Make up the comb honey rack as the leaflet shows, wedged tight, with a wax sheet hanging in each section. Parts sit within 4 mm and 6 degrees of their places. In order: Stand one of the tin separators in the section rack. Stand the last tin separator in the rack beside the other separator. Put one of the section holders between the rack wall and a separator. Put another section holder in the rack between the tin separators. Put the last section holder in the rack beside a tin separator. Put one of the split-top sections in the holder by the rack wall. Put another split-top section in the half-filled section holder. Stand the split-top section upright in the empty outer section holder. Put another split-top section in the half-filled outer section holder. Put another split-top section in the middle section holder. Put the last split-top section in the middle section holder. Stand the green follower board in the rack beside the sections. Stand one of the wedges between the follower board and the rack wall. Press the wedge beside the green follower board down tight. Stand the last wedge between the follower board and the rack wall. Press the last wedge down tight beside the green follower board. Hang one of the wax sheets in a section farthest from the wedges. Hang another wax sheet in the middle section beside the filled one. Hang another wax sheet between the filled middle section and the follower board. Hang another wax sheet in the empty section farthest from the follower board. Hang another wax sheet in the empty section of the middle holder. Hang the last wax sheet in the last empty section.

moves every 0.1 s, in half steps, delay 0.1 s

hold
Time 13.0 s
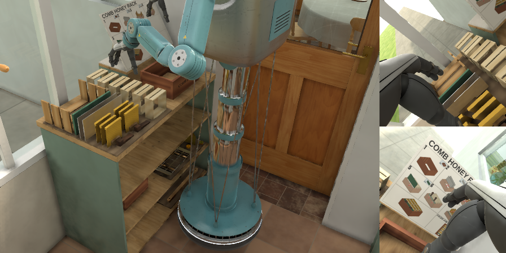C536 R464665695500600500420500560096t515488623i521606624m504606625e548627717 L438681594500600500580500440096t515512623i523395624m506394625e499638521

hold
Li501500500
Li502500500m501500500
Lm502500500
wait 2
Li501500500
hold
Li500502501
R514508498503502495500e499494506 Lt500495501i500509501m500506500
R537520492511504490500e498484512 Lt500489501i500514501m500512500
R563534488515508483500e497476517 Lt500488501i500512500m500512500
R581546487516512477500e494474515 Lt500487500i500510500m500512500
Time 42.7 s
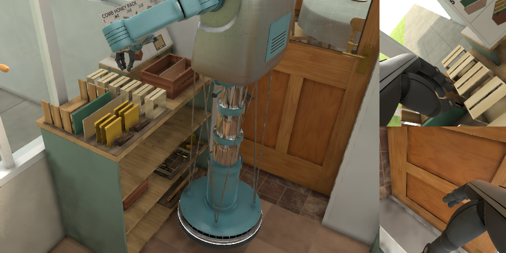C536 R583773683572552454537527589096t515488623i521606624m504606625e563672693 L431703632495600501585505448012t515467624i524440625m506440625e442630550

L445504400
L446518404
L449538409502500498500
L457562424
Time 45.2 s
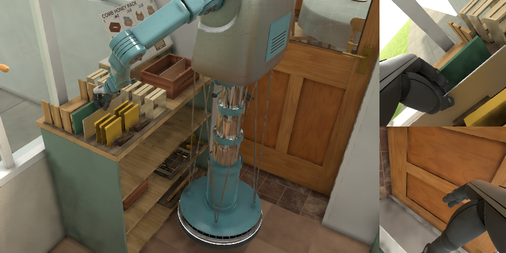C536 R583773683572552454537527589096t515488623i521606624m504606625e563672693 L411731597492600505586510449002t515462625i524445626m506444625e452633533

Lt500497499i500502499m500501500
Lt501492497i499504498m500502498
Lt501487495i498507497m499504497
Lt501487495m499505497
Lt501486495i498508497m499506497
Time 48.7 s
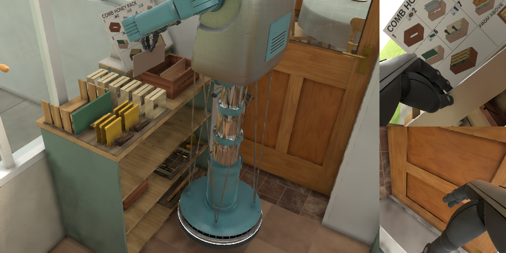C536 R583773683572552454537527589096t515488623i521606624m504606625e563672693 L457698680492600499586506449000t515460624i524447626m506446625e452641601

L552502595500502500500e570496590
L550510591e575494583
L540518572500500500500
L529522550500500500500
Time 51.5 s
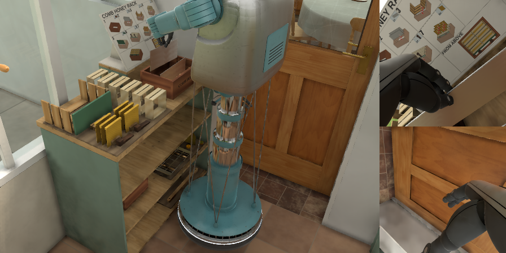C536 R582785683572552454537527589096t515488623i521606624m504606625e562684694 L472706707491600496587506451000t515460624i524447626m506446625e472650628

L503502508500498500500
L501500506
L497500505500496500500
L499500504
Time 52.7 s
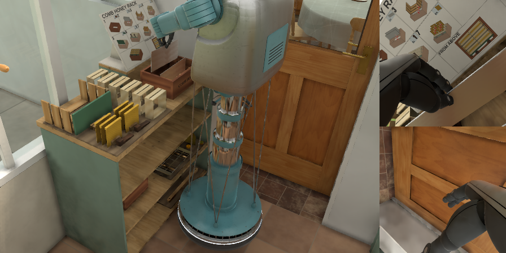C536 R582785683572552454537527589096t515488623i521606624m504606625e562684694 L472707709491600495588505452000t515460624i524447625m506446625e475650630

L499506494502498498500
L499506494502498498500
L499504496
L498502500504502499500
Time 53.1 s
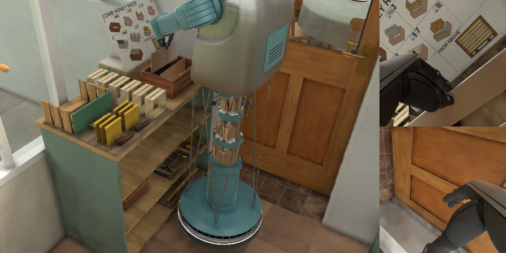C536 R582785683572552454537527589096t515488623i521606624m504606625e562684694 L472708708493600497588505453000t515460625i524448625m507446625e474651629

hold
L496500501502504498500
hold
L500498498502500500500
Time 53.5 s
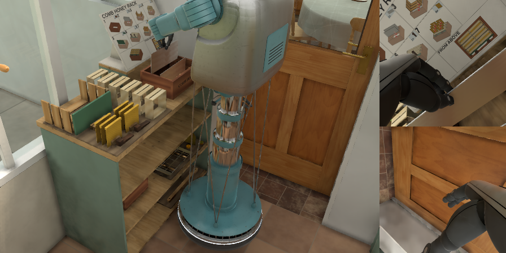C536 R582785683572552454537527589096t515488623i521606624m504606625e562684694 L472709708493600499587505451000t515460625i524448625m507447625e473651627

L502500498502498500500
L502504498
L500506498
L500504500
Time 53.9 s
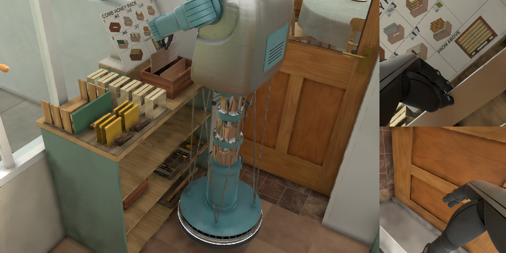C536 R582785683572552454537527589096t515488623i521606624m504606625e562684694 L472709708494600499588505452000t515460625i524448625m507447625e472652627

hold
hold
hold
L499518496504498497500
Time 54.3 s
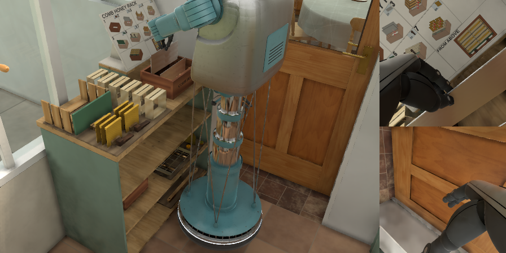C536 R582785683572552454537527589096t515488623i521606624m504606625e562684694 L472710708494600499587505452000t515460625i524448625m507447625e473652627

L499540492506498497500
L499556492
L500560498
L502560500e525516504
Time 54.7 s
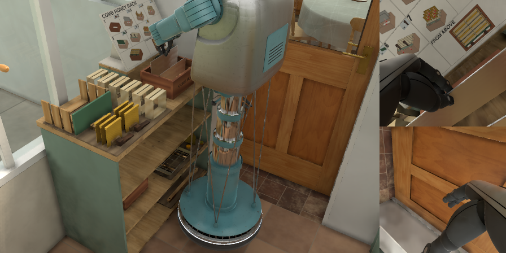C536 R582785683572552454537527589096t515488623i521606624m504606625e562684694 L472719707495600502588505453000t515460625i524448625m507447625e474656625

L502556500502500502500t503486495e525512504
L502542500
L500528500t502489496i498506498m499505497
L500514500t500496499i499502499m500502499
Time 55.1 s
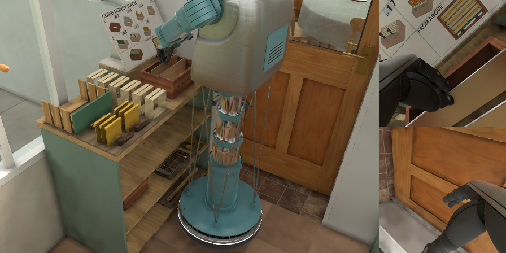C536 R582785683572552454537527589096t515488623i521606624m504606625e562684693 L472730707495600502588506453000t516460625i524448626m507447625e479659626

L500504498t500501500i500499500m500499500
Lt500501500i500499500m500499500
Lt500502500i500498500m500498500
Lt500502500i500498500m500498500
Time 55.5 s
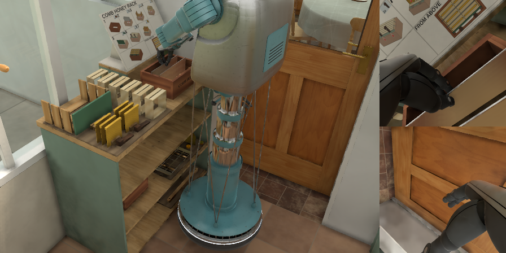C536 R582785683572552454537527589096t515488623i521606624m504606625e562684693 L472731706495600503588506453002t515462625i524446626m506445626e480659626

Lt500505500i500494500m500495500
Lt500505500i500494500m500495500
hold
hold
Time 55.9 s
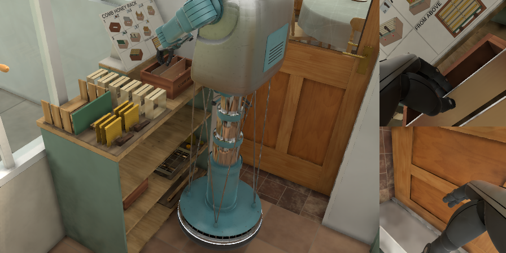C536 R582785683572552454537527589096t515488623i521606624m504606625e562684693 L472731706495600503588506453012t515467625i524440626m507440625e480659626

hold
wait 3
L500480502
L500460502
L500454500
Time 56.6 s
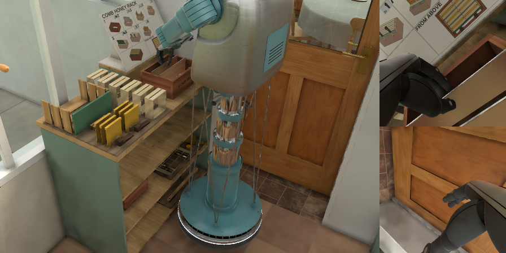C536 R582785683572552454537527589096t515488623i521606624m504606625e562684693 L472729707494600502588506453014t515468625i524439626m507439626e480659626

L500460500
L500476500
hold
L500498500
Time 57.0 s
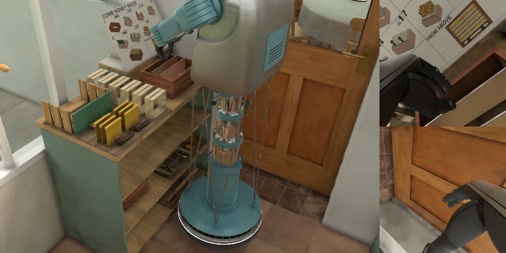C536 R582785683572552454537527589096t515488623i521606624m504606625e562684693 L472721707494600503588506453014t515468625i524439626m507439626e475657625

hold
L500500500
L498502500 B500500499
L498500498 B500500498
L495500497500498500500 B499501496
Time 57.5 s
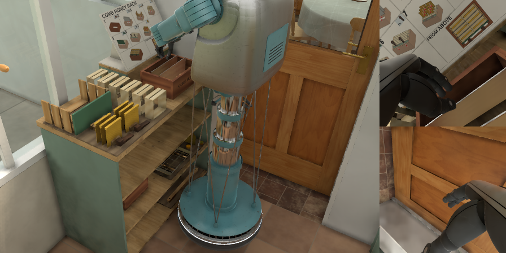C536 R583785683572552454537527589096t515488623i521606624m504606625e562684693 L472721707494600502588506453014t515468625i524439626m507439626e475657625

L491500495 B499501494
L489500494500498500500 B498501493
L487500494500496500500 B498501491
L485500492500494500500 B498501490
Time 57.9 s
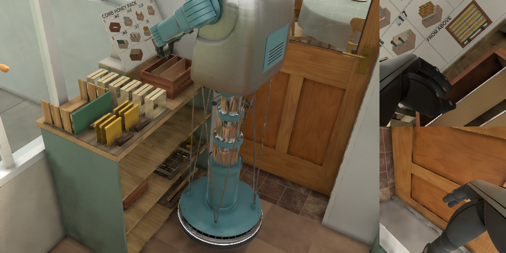C536 R584785682571552453539527588096t515488623i521606624m504606625e563684693 L472721706495600503588506452014t515468625i524439626m507439626e475657625

L482500491 B498501488
L480500491500496500500 B498501487
L478500491500494500500 B497502486
L478500489500492500500e487494496 B497502484
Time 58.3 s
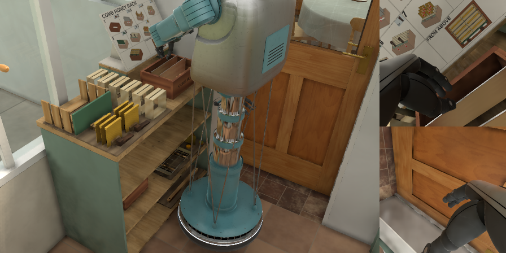C536 R587785679569552450542527587096t515488623i521606624m504606625e567684691 L472721707495600503588506452014t515468625i524439626m507439626e474657625

L476500488500492500500e485494494 B497502483
L474500488498494500500 B497502482
L471500486498492500500 B496502481
L471500485500492500500 B496502480
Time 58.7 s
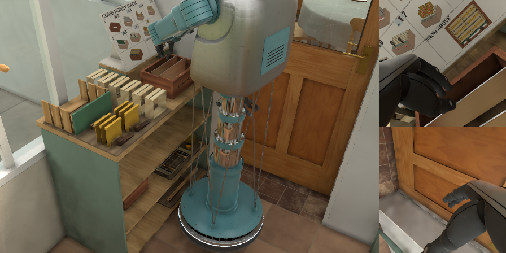C536 R591785676567552447546527584096t515488623i521606624m504606625e571684689 L472721707495600502588506452014t515468625i524439626m507439626e472656627

R502500500 L469500483500492500500 B496502479
L467500485500492500500 B496503478
L467500485500490500500 B496503478
L467500483500490500500 B496502478
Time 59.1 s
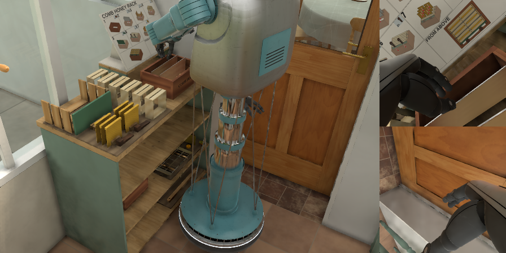C536 R595785671563552442552527581096t515488623i521606624m504606625e577684685 L472721707495600502587506452014t515468625i524439626m507439626e470657627

L467500483500490500500 B496502477
L467500483500490500500 B496503476
L465500484500490500500 B495503476
L463500484500490500500 B495503477
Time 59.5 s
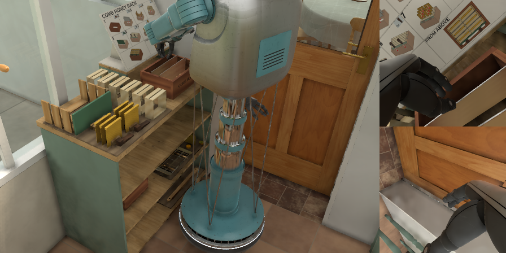C536 R600785666559552438557527577096t515488623i521606624m504606625e583684681 L473721707495600502588506452014t515468625i524439626m507439626e468657629

L467500483500492500500e478496489 B496503477
L467500483500492500500e476496490 B496503476
L465500484500490500500e480498489 B496502476
L467500483500490500500e482500489 B496502477
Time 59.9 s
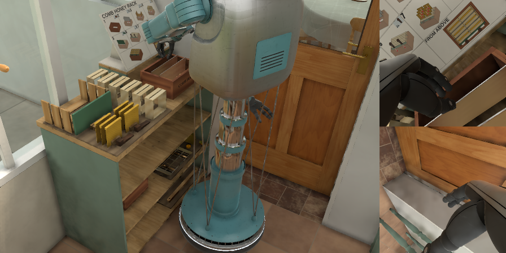C536 R605785660554552434563527573096t515488623i521606624m504606625e588684677 L473721707495600502587506452014t515468625i524439626m507439626e465657630

L467500483500490500500 B495503478
L469500485500492500500 B495503479
L469500485500492500500 B496502479
L469500487500492500500 B497502480
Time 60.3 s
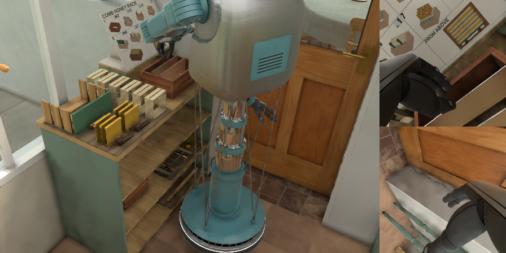C536 R608785654549552430568527568096t515488623i521606624m504606625e594684672 L473721707495600502587506452014t515468625i524439626m507439626e463657631

L472500488500492500500 B497502481
L474500488500492500500 B497502482
L473500486500492502500 B496502482
L476500488500494500500 B496502484
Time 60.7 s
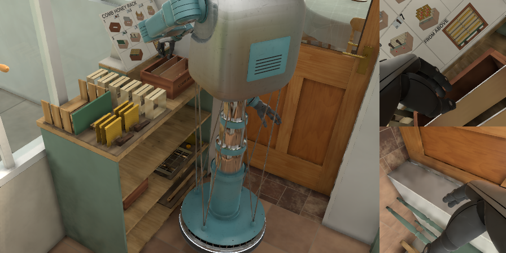C536 R611785649545552427572527564096t515488623i521606624m504606625e598684668 L473721708495600502587506452014t515468625i524439626m507439626e461657633

L478500491500494500500 B497502485
L480500491500494500500 B498502487
L483500493 B498501488
L485500492500496500500 B498501489
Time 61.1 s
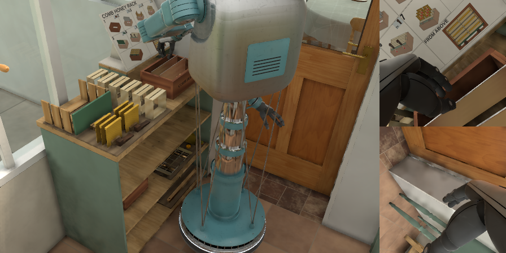C536 R613785644541552425575527560096t515488623i521606624m504606625e601684664 L473721708495600503587506452014t515468625i524439626m507439626e460658633

L487500494 B498501491
L489502496500496500500 B499501493
L491502495 B499501494
L493500497 B499500495
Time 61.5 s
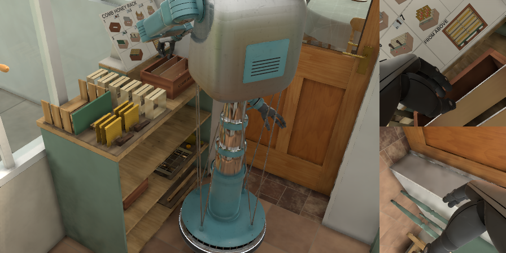C536 R615785642539552424577527558096t515488623i521606624m504606625e602684662 L473721708495600503587506451014t515468625i524439626m507439626e459658634

hold
hold
hold
hold
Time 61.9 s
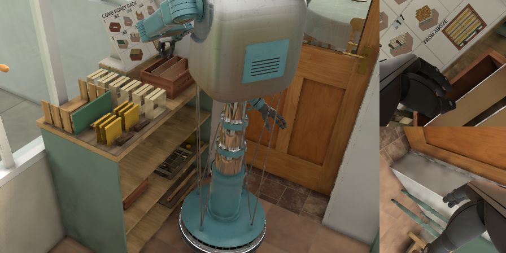C536 R615785641538552424577527558096t515488623i521606624m504606625e603684661 L474721708495600503587506451014t515468625i524439626m507439626e459658634

R500502500
R500506500e500506500 L500498500e496504501
R500514500e501514504 L500498500e492510501
R500522500e501522506 Le490516502
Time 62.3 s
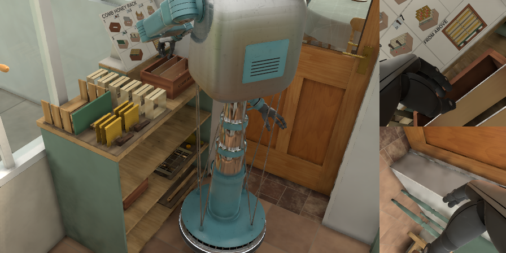C536 R615785641538552424577527558096t515488623i521606624m504606625e603684661 L474721708495600503587506451014t515468625i524439626m507439626e459658634

R500528500e501528506 Le488518504
R500532500e501532506 Le487522504
R500536500e503536506 Le487524506
R500538500e503540506 Le485526507
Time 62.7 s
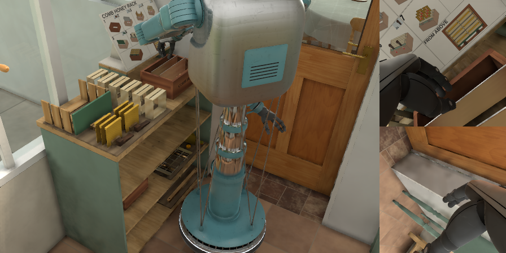C536 R615791641539552424577527558096t515488623i521606624m504606625e603690662 L474721708495600503587506451014t515468625i524439626m507439626e457662635

R500540498e501540506 Le485528507
R500540500e499540508 Le487528508
R500538500e501538508 Le487526508
R500534500e501536508 Le489524508
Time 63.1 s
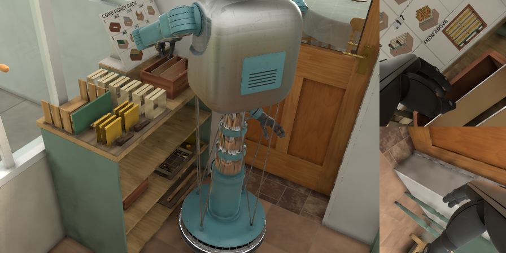C536 R615800641539552424577527558096t515488623i521606624m504606625e603699663 L474721708495600503587506451014t515468625i524439626m507439626e453668636

R500530500e501530508 Le491522508
R500524502e501524506 L500502500e495516507
R500516502e501516504 Le497512505
R500508500e500508502
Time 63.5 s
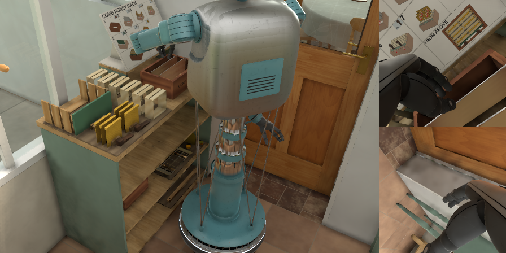C536 R615806641539552424577527558096t515488623i521606624m504606625e603705664 L474721708495600503587506451014t515468625i524439626m507439626e451672637

hold
R500500500
hold
hold
L490500489500510500500t500501500i500498500m500498500
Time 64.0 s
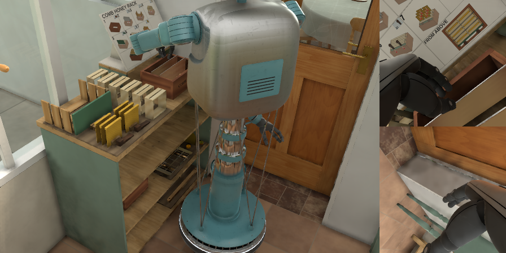C536 R615807641538552424577527558096t515488623i521606624m504606625e603706665 L474721708495600503587506451014t515468625i524439626m507439626e451673638

L478496479498520502500t500503500i500497500m500497500
L465496469498528502500
L458494464498534502500
L455494461496538503500
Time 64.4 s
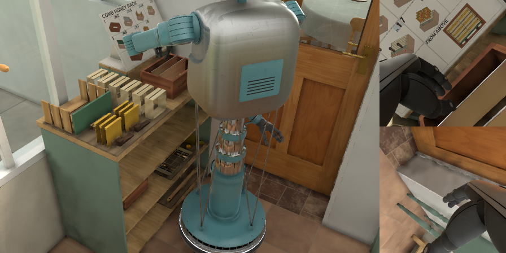C536 R615807641538552424577527558096t515488623i521606624m504606625e603706665 L468720703494600503578507437019t515470625i524436626m507436626e444672632

L455494461496538503500
L455494461496538501500e444468430
L455494459498538500500e447464428
L455492459498538502500
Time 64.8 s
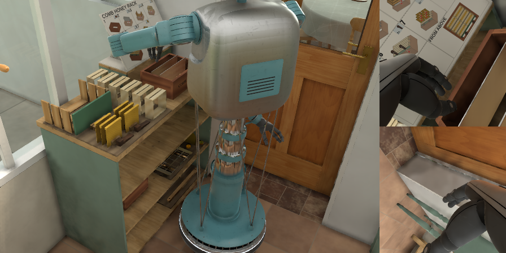C536 R615807641538552424577527558096t515488623i521606624m504606625e603706665 L459719695492600503557506418020t515471625i524436626m507436626e431667617

L452492457498536502500
L450492458496536503500
L448494454496538503500
L445492452498538502500
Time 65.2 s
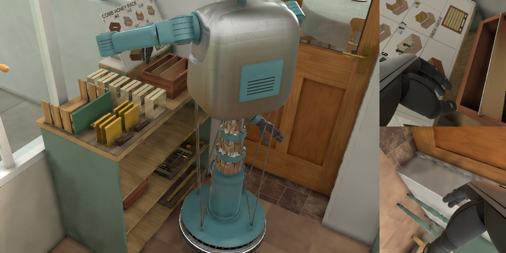C536 R615807641538552424577527558096t515488623i521606624m504606625e603706665 L448717685491600503532506405020t515471625i524436626m507436626e423660601

L441492449498538500500
L438492445496538501500
L436492444496538503500
L432490442496538503500
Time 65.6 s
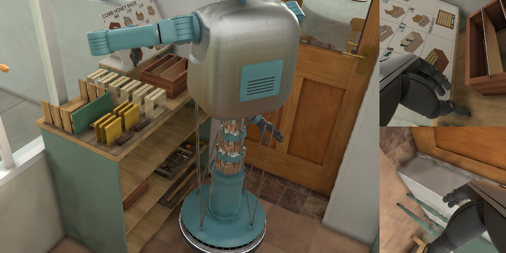C536 R615807641538552424577527558096t515488623i521606624m504606625e603706665 L436716674491599504504504400020t515471625i524436626m507436626e419651583

L424490444496538503500
L416492445498536502500
L409494450498534502500
L404496457498532502500
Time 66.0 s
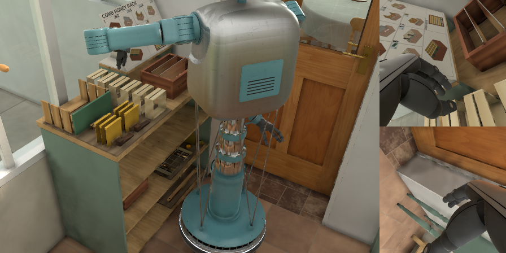C536 R615807641538552424577527558096t515488623i521606624m504606625e603706665 L419714662490599505477502403020t515471625i524436626m507436626e420644570

L399496464498530500500
L396498473498526500500
L395502477498524502500
L397518478498520502500
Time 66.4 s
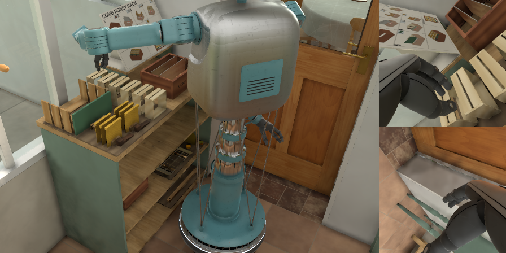C536 R615807641538552424577527558096t515488623i521606624m504606625e603706665 L397713655490599506458501409020t515471625i524436626m507436626e420644570

L403534479498516502500e496528572
L424544484498510502500
L450540490498506502500
L477530494498502502500
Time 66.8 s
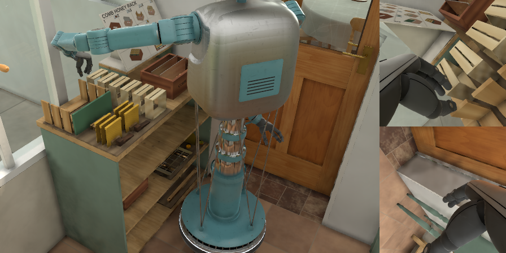C536 R615807641538552424577527558096t515488623i521606624m504606625e603706665 L379720651491599507449501414020t515471625i524436626m507436626e419650584

hold
hold
L498500500
L498500500
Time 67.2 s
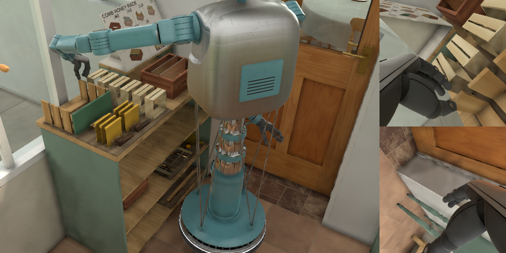C536 R615807641538552424577527558096t515488623i521606624m504606625e603706665 L377722650490599506448500414020t515471625i524436626m507436626e420652588

hold
L500502500
L498514500
L498528500500500502500
L498532500
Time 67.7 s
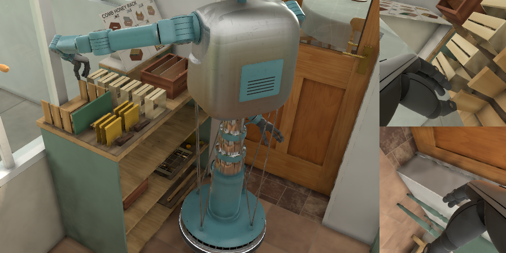C536 R615807641538552424577527558096t515488623i521606624m504606625e603706665 L376723650490599506448500414020t515471625i524436626m507436626e420653589

L500530500
L500520500
hold
hold
